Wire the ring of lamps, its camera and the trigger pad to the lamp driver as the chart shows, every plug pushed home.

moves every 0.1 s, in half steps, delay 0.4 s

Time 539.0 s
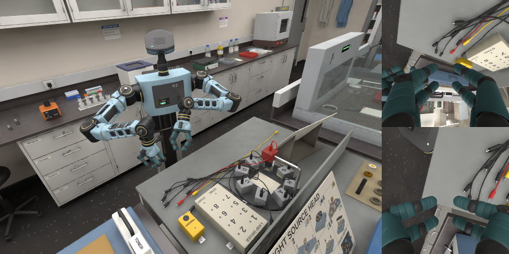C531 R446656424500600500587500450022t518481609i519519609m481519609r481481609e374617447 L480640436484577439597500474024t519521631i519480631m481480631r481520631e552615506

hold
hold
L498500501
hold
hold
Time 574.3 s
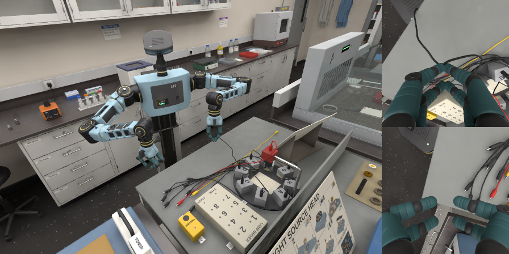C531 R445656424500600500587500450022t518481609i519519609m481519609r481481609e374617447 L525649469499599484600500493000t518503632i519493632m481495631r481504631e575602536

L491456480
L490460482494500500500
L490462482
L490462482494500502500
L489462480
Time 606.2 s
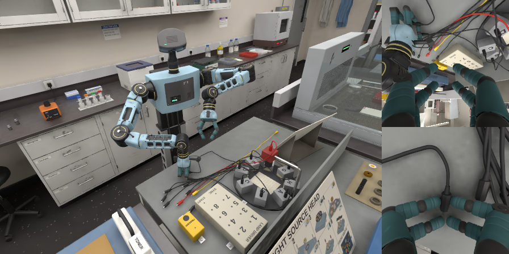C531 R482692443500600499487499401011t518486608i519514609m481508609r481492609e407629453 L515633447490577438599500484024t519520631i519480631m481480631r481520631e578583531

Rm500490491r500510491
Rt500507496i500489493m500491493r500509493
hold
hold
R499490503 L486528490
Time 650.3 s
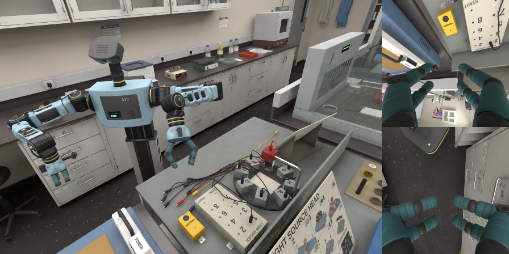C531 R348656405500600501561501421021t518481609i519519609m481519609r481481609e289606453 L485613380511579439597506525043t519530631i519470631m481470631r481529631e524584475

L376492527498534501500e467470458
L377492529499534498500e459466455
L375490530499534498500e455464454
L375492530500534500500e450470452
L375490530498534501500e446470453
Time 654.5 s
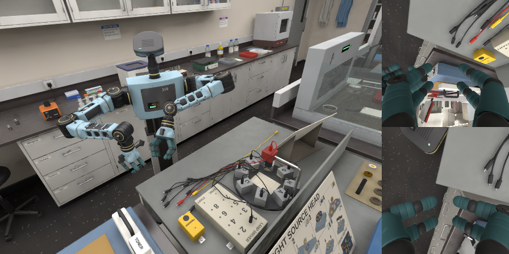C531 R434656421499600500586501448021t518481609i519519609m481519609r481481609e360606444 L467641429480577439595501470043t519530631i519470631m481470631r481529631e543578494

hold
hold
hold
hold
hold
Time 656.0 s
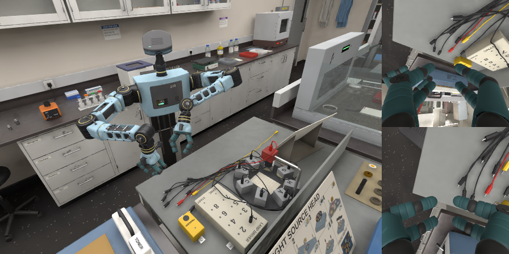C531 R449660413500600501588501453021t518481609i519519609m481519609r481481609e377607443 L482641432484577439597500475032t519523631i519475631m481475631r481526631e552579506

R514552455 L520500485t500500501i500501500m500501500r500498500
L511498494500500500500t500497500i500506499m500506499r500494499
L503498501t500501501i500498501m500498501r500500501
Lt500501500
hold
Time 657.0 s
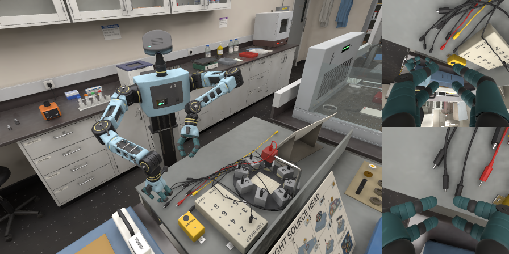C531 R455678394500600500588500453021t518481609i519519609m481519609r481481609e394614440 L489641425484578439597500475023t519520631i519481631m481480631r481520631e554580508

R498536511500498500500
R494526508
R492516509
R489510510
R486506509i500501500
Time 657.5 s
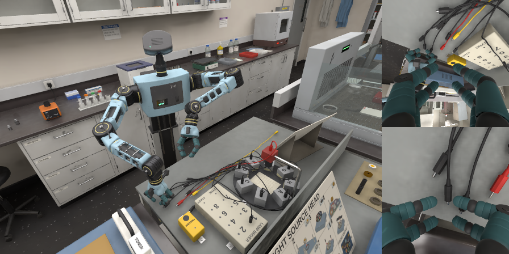C531 R455687397500600500589500454021t518481609i519519609m481519609r481481609e393617441 L489641425484578439597500475024t519520631i519480631m481480631r481520631e554580508

R486504509
R490506508
R496508506
R499508503
hold
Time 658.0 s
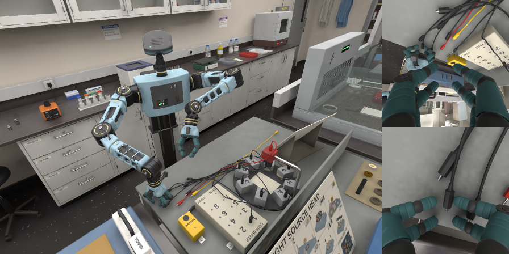C531 R453691398500600499589500455021t518481609i519519609m481519609r481481609e392618441 L489641425484578439597500475024t519520631i519480631m481480631r481520631e554580508

Rm500501500
hold
Rt500499501i500500501
Rt500504501i500495501m500496501r500504501
hold
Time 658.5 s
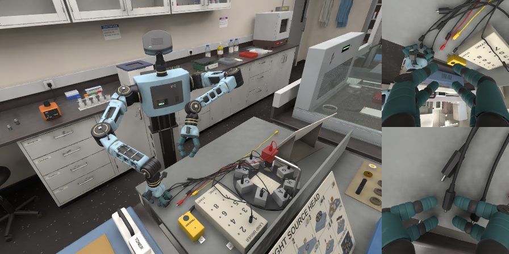C531 R452691398500600499589499455022t518481608i519519609m481519609r481481609e391619442 L489641425484578439597500475024t519520631i519480631m481480631r481520631e554580508

Rt500504500m500495500r500505500
Rt500505500i500495500m500495500r500505500
R499504503i500495500m500495500r500505500
Rt500499500i500501500m500495500r500505500
Rm500495500r500505500
Rm500495500r500505500
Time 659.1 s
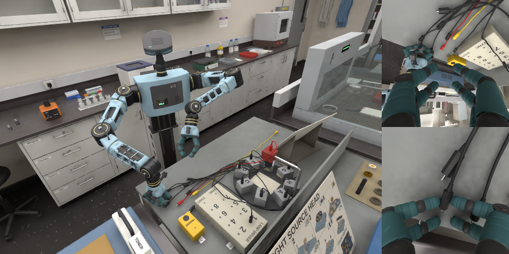C531 R452692398500600500589499455012t518486609i519514609m481514609r481486609e391619442 L489641425484578439597500475024t519520631i519480631m481480631r481520631e554581508

Rt500499501m500496501r500504501
Rm500501500r500499500
Rt500503499i500495498m500497497r500503497
Rt500506496i500490494m500492493r500508493
Rt500507495i500488492m500489491r500511491
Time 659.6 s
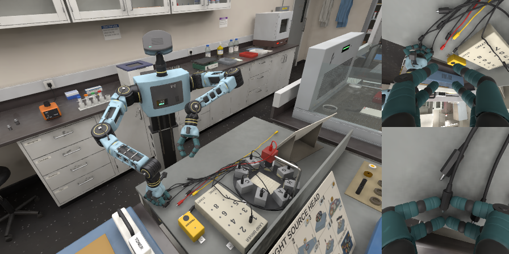C531 R452692398500600500589499455012t518486608i519515608m481507608r481493608e391619442 L489641425484578439597500475024t519520631i519480631m481480631r481520631e554581508

Ri500490493m500491493r500509493
Rt500506497i500490494m500491493r500509493
hold
hold
hold
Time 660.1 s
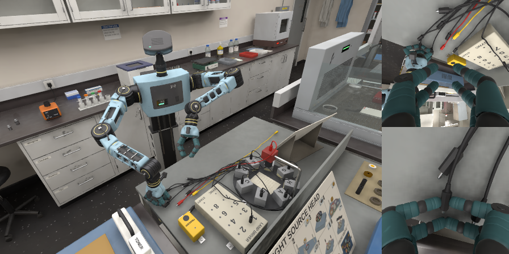C531 R452692398500600500589500455008t518488607i519512607m481505607r481495607e391619442 L489641425484578439597500475024t519520631i519480631m481480631r481520631e554581508

hold
R501498502
R501490502
R501480502
R501470504501502496500
R502466506502506493500
R504464505506510485500
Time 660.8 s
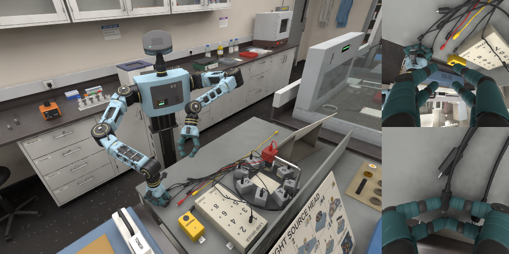C531 R452692398500600500589500455008t518488607i519512607m481505607r481495607e390619442 L489641425484578439597500475024t519520631i519480631m481480631r481520631e554580508

R506464506509514478500
R508464506512518473500
R511466509514522468500
R513468508516524465500
R514468510516524465500
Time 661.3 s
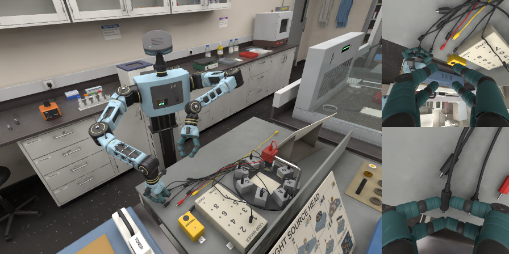C531 R452686399505600501588496452008t518488607i519512607m481505607r481495607e388617442 L489641425484578439597500475024t519520631i519480631m481480631r481520631e554580508

R514472510516524465500
R516472511515524463500
R518474511515524463500
R518474511515524463500e473502513
R520476510516522465500e475504515
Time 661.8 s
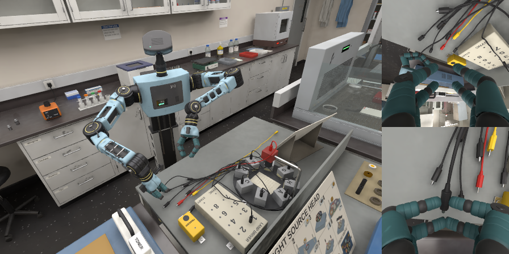C531 R455679400529595509576483437008t518488607i519512607m481505607r481495607e380617444 L489641425484578439597500475024t519520631i519480631m481480631r481520631e554581508

R518476511516524465500
R521476512515524463500
R520474510513524464500
R523474511513524464500
R523476511515524463500
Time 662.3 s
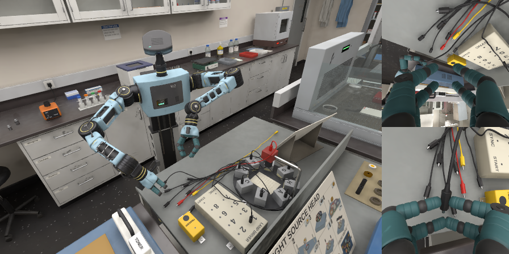C531 R460672402558580512554473420008t518488607i519512607m481505607r481495607e372619448 L489641425484578439597500475024t519520631i519480631m481480631r481520631e554581508

R528480514515522463500
R532484513515524463500
R537488515516524465500
R541490516516524465500
R544492517513524464500
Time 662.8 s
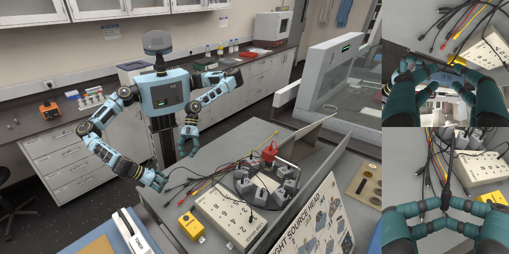C531 R465667404578562507532471410008t518488607i519512607m481505607r481495607e367621452 L489641425484578439597500475024t519520631i519480631m481480631r481520631e554580508

R544492517513524464500
R544492517515524463500
R543492515515524463500
R545492514513524464500
R546492516514524466500
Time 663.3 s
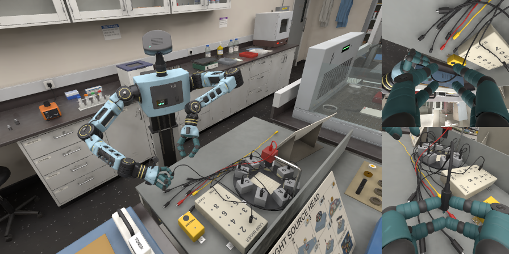C531 R475663407593535496504478402008t518488607i519512607m481505607r481495607e366630458 L489641425484578439597500475024t519520631i519480631m481480631r481520631e554581508

R548492517514522468500
R548494517511520471500
R534496512506514481500
R517498507503508490500
hold
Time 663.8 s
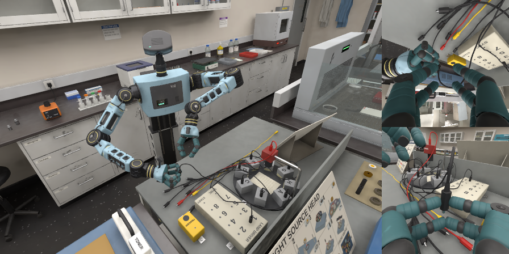C531 R484661409598513483484491402008t518488607i519512607m481505607r481495607e370641464 L489641425484578439597500475024t519520631i519480631m481480631r481520631e554581508

hold
hold
hold
hold
R501498504
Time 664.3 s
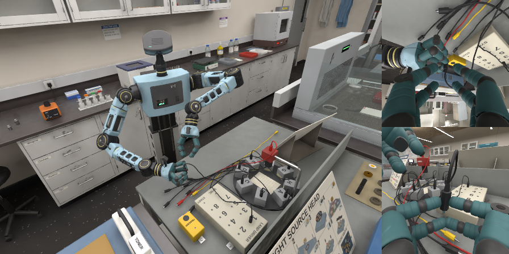C531 R490660411597501474474500403008t518488607i519512607m481505607r481495607e376650470 L489641425484578439597500475024t519520631i519480631m481480631r481520631e554581508

hold
R501498504
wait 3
L495508485505500496500
L491518467513500494500
L487524454514500491500
L486524452514500491500
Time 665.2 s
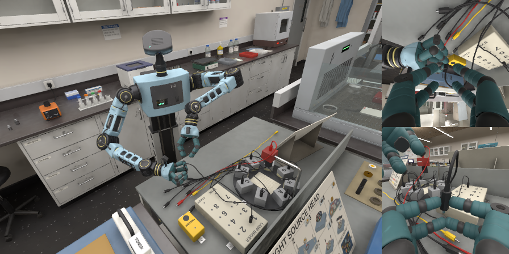C531 R491660411597501474474500403008t518488607i519512607m481505607r481495607e376650471 L489641425484578439597500475024t519520631i519480631m481480631r481520631e554581508

L488522458512500492500
L490518465509500495500e454512469
L493514473505500496500
L494512477
L495510480
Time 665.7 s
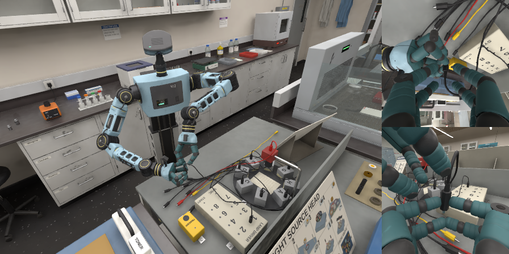C531 R490660411596501474474500404008t518488607i519512607m481505607r481495607e376650470 L487646415489584448597497475024t519520631i519480631m481480631r481520631e545583499

L496510482
L499506490
hold
hold
hold
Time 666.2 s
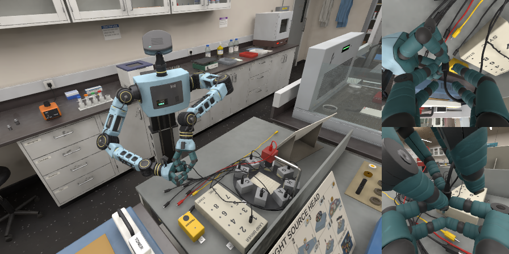C531 R490660411597501474474500403008t518488607i519512607m481505607r481495607e376650471 L486649410490586450597496474024t519520631i519480631m481480631r481520631e539585496

L501498502
hold
hold
hold
Lt500495500i500505500m500505500r500495500
hold
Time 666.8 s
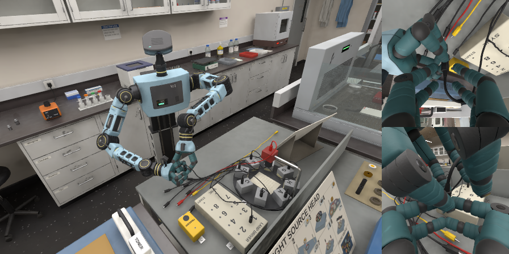C531 R490660411597501474474500403008t518488607i519512607m481505607r481495607e376650471 L485650408490586450597496474024t519520631i519480631m481480631r481520631e538586495

Lt500495500i500505500m500505500r500495500
Lt500495500i500505500m500505500r500495500
Lt500495500i500505500m500505500r500495500
Lt500495500i500505500m500505500r500495500
Lt500501500i500500499m500505500r500495500
Li500500499m500505500r500495500
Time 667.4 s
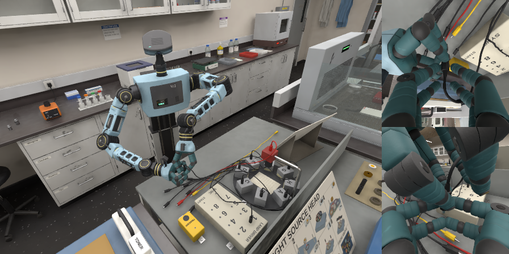C531 R490660411597501474474500403008t518488607i519512607m481505607r481495607e376650471 L485650408490586450597496474015t519515631i519485631m481484631r481516631e538586495

Lm500505500r500495500
Lm500505500r500495500
Lm500505500r500495500
Lm500506500r500494500
Lt500498499i500502499m500504498r500496498
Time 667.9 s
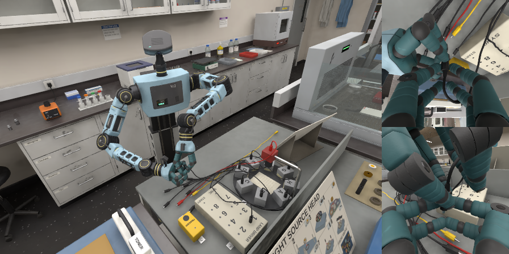C531 R490660411597501474474500403008t518488607i519512607m481505607r481495607e376650471 L485650408490586450597496474012t519514631i519486631m481491631r481509631e538586495

Lt500487495i500519492m500520489r500480489
Lt500477489i500533481m500533476r500467476
Rt500507496i500490493m500490493r500510493 Lt500473484i500539473m500539467r500461467
Lm500538468
Lt500475485r500462468
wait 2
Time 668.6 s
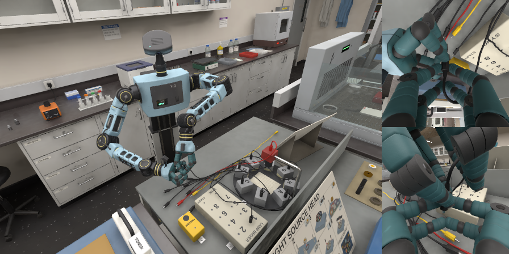C531 R491660411597501474474500403008t518488607i519512607m481505607r481495607e376650471 L485650408490586450597496474006t519511630i519488630m481495632r481505632e538586495

Rt500505497i500493496m500493495r500507495
Rt500501499i500498499m500498499r500502499
Rt500499500i500501500m500501500r500499500
Rt500497500i500503500m500503500r500497500
Rt500495500i500505500m500506500r500494500
Rt500492500i500508500m500511500r500489500
Rt500493501i500504501m500510501r500490501
Rt500499501
hold
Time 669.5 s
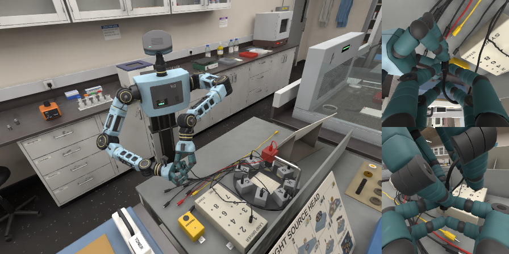C531 R490660411596501474474500404011t518486608i519513608m481507608r481493608e376650471 L485650408490586449597496474006t519510630i519488630m481495631r481505631e538586495

Rm500502500
hold
hold
hold
R499504504 L501494504
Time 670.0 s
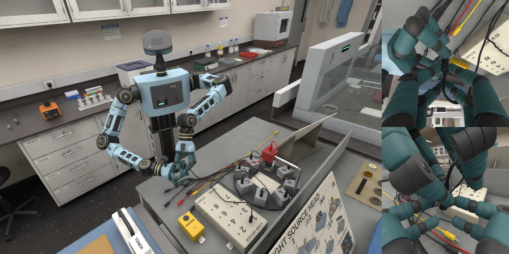C531 R490660411597501474474500403023t518480609i519519609m481518609r481482609e376650471 L485650408490586450597496474006t519510630i519488630m481496631r481505631e538586495

R497508505 L501490504
R493514504 L501486504
R487514506 L501484504
R476512510 L501482504
R461506515 L501480504
R441500520 L499480503
R429496522499498503500e451488536 L501480502498498501500
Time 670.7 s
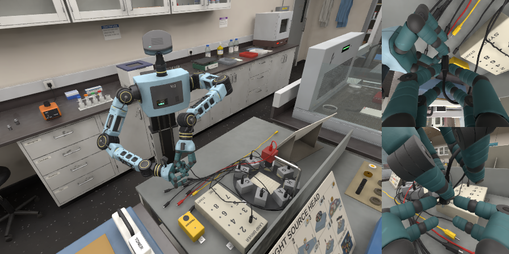C531 R490662411597501474474500403022t518481609i519519609m481519609r481481609e376650472 L485648408490586450597496474006t519510630i519488630m481496631r481505631e538586495

R437492519499494515500e442464509 L507486496491490505500
R448490515497490528500 L516492490485480507500
R458490514496486537500 L523496486480474509500
R460490512497484541500 L521498489480476509500
R460490512498484543500 L515498493485484507500
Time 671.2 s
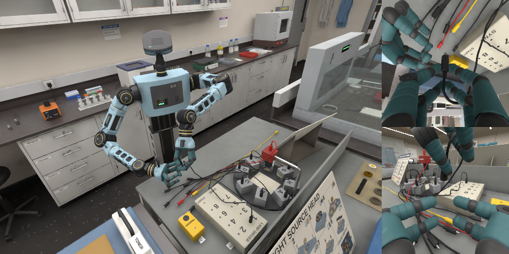C531 R480663414597501474474499403022t518481609i519519609m481519609r481481609e369650478 L485644408490586449597496475006t519510630i519488630m481496631r481505631e538584496

R457488510498484543500
R455488511497484541500
R455486511497486541500
R457486510498486543500
R458486512498484543500
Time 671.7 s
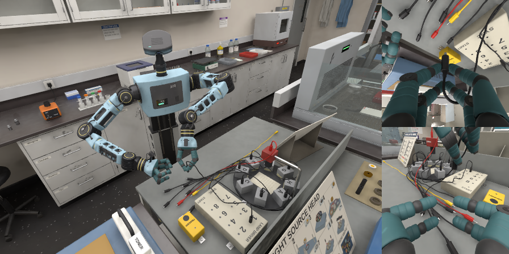C531 R469662417595527483485491402022t518481609i519519609m481519609r481481609e355630468 L489643405494578438600500491006t519510630i519488630m481496631r481505631e540583497

R459486510498484543500
R459486510496484544500
R461484509496486544500
R460484512498486543500 L501498504
R461484511498486543500
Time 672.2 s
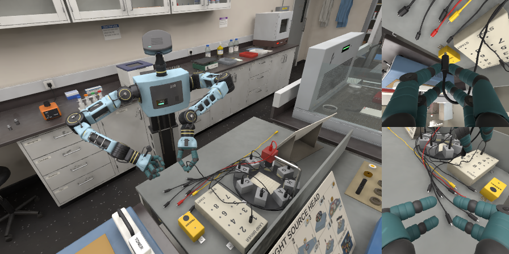C531 R459660419583556492500486401022t518481609i519519609m481519609r481481609e350613464 L489643405495577437600500492006t519510630i519488630m481496631r481505631e541583497

R461484511498484543500
R461484511498484543500
R461482511498484543500
R464482512498484543500
R464482512498484543500
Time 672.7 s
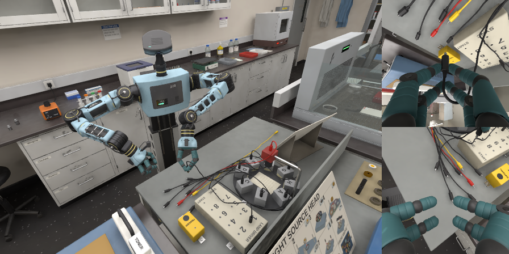C531 R448658421560580498516486402022t518481609i519519609m481519609r481481609e350608463 L489643405495577437600500492006t519510630i519488630m481495631r481505631e541583497

R464482512498484543500
R466482512498484543500e528502471
R466482512498484543500e530498471
R470482510499484540500
R480488509499490528500
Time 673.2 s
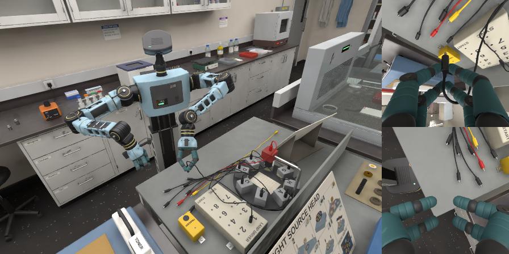C531 R438654422532595501531491405022t518481609i519519609m481519609r481481609e354609459 L489643405495578437600500492006t519510630i519488630m481495631r481505631e541583497

hold
hold
R501498504
hold
hold
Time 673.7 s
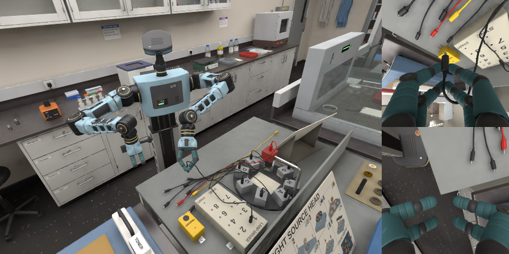C531 R430651424502600500542499409022t518481609i519519609m481519609r481481609e359608454 L489643405495577437600500492006t519510630i519488630m481496631r481505631e541583497

hold
L503498503
L504498505
hold
L503498503
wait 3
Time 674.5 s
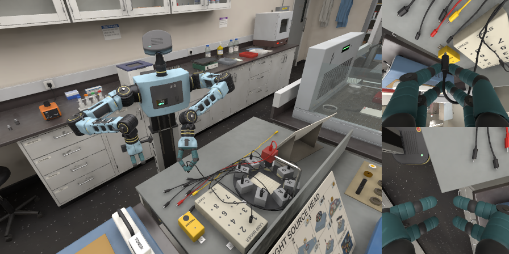C531 R430651424500600500543500410022t518481609i519519609m481519609r481481609e360608453 L489643405495578437600500492006t519510630i519488630m481496631r481505631e541583497

L504498505
L509498508500498500500 B500498498
L516498511 B501496496
L520498514500496500500e514492510 B502495494
L527500516e519492513 B502494493
L536500519500496500500e525490517 B502492491
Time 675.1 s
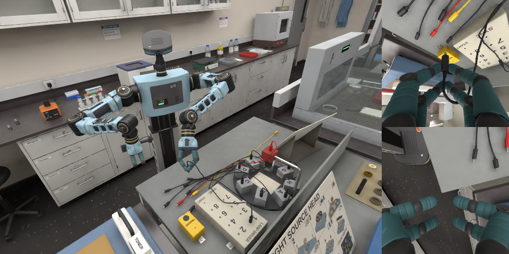C531 R430651424500600500543500410022t518481609i519519609m481519609r481481609e360608453 L490643405495578437600500492006t519510630i519488630m481496631r481505631e541583497

L544498525500496500500 B502490490
L549498528502494499500 B502489488
L555498530502492499500 B503488486
L558498533500492500500 B503487485
L564500533500492500500 B503487485
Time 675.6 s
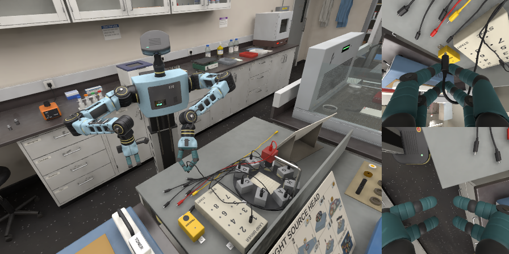C531 R424651422500600500541500409022t518481609i519519609m481519609r481481609e355609453 L489643405495577437600500492006t519510630i519488630m481495631r481505631e541582496

L567500536500492500500 B503486484
L570498540500492500500 B504485483
L572500539502492499500e544492544 B504484482
L572500539502492499500 B503484482
L572498539501492497500 B503484482
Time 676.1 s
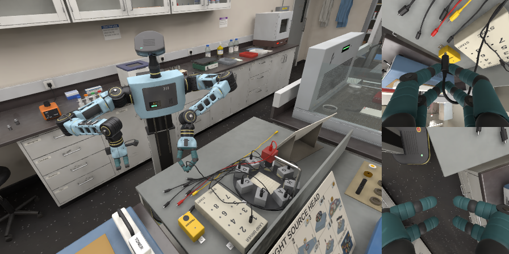C531 R412651420500600500536500407022t518481609i519519609m481519609r481481609e345608454 L489643405495577437600500492006t519510630i519488630m481496631r481505631e543580493

L573498541499490498500 B504485483
L572498539500490500500 B504485483
L574502536500492500500 B503485483
L569500536502492499500 B503486484
L563498536502492499500e533502548 B503487485
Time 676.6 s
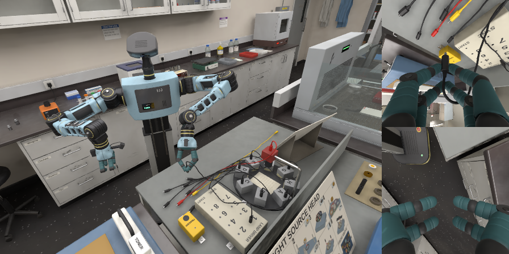C531 R397651417500600500529500404022t518481609i519519609m481519609r481481609e332609456 L489643405494578437600500491006t519510630i519488630m481496631r481505631e544580492

L558498533500492500500e527502544 B503487486
L555500530500494500500 B503488487
L549500526500494500500 B503490489
L543500521 B502491490
L536500519500496500500 B501493492
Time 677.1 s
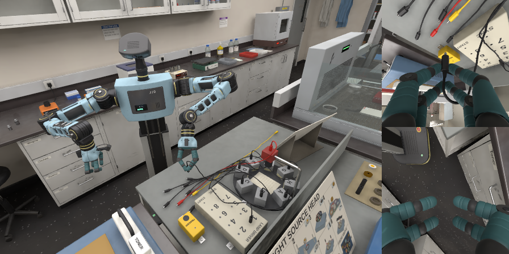C531 R382651416500600500523500403022t518481609i519519609m481519609r481481609e320609459 L489643405495578437600500492006t519510630i519488630m481496631r481505631e544581493

L529500518500496500500 B501494493
L524498515 B501496495
L516500509 B501497497
hold
hold
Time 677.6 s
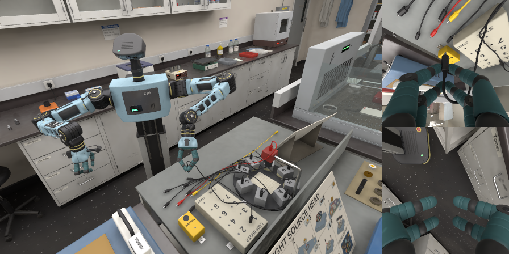C531 R372651415500600500519500402022t518481609i519519609m481519609r481481609e312609461 L490643405495577437600500491006t519510630i519488630m481495631r481505631e543583495

L501498502
hold
hold
hold
hold
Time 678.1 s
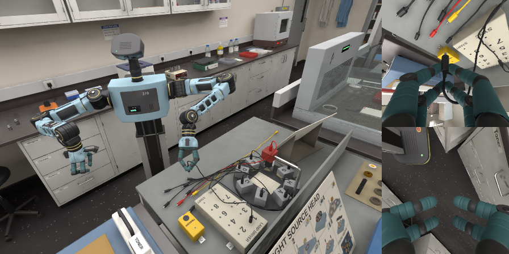C531 R370651415500600500518500402022t518481609i519519609m481519609r481481609e310609461 L490643405495578437600500492006t519510630i519488630m481495631r481505631e543584496

L525500473500496500500
L548500443500492500500
L565504423500488500500
L569508417500488500500
L569512417500488500500
L570516419497488499500e474504456
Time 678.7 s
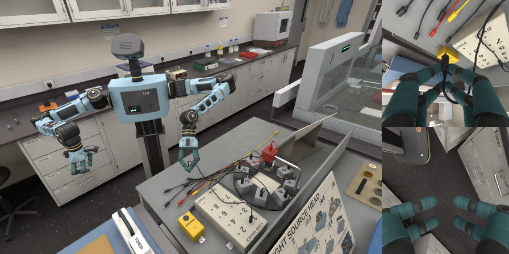C531 R370651415500600500518500402022t518481609i519519609m481519609r481481609e310609461 L491643404495578437600500492006t519510630i519488630m481495631r481505631e543584496

L569520422497488499500
L567524423497488499500
L562538428499488498500
L554546435497490499500
L536536458497492499500
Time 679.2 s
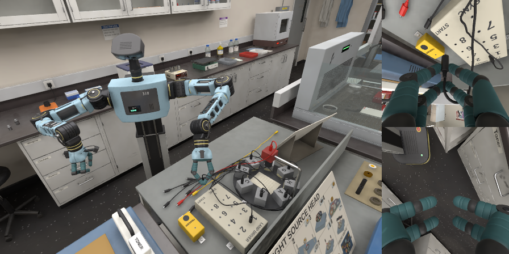C531 R370651415500600500518500402022t518481609i519519609m481519609r481481609e310608461 L507646385500578438600500501006t519510630i519488630m481496631r481505631e539585488

hold
hold
hold
hold
L501500502
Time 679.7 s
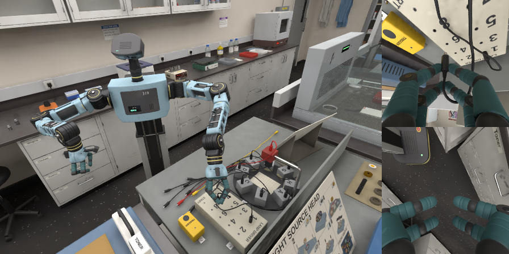C531 R370651415500600500518500402022t518481609i519519609m481519609r481481609e310608461 L520654370505578437600500509006t519510630i519488630m481495631r481505631e532590477

hold
L498502501
hold
hold
hold
